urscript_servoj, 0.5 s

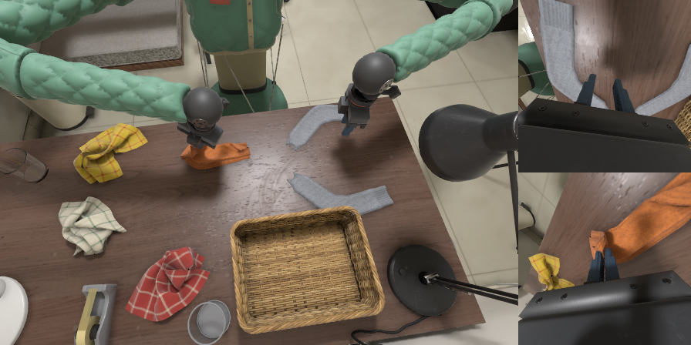R joints 105 40 -108 123 -80 94 -70, 595 -138 62, -13 -27 -96, 47 83 -29, 5. L joints 92 67 -88 129 92 -92 -37, 589 301 82, 0 0 -100, 99 -17 0, 32. Torso joints 448. Base. Camera 997 16 740, -40 2 -92, 9 100 -1
servoj([1.8355, 0.6899, -1.8765, 2.1407, -1.3946, 1.6346, -1.2257]) # right
rq_move(244) # right
servoj([1.5983, 1.1630, -1.5389, 2.2546, 1.6075, -1.6080, -0.6513]) # left
rq_move(181) # left
set_torso([0.448])
set_base([0.000, 0.000, 0.0000])

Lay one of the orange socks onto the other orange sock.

servoj([1.8072, 0.5467, -1.9301, 2.0375, -1.3535, 1.7643, -1.2755]) # right
rq_move(251) # right
servoj([1.5993, 1.1619, -1.5384, 2.2562, 1.6079, -1.6088, -0.6488]) # left
set_base([0.000, 0.000, 0.0006])
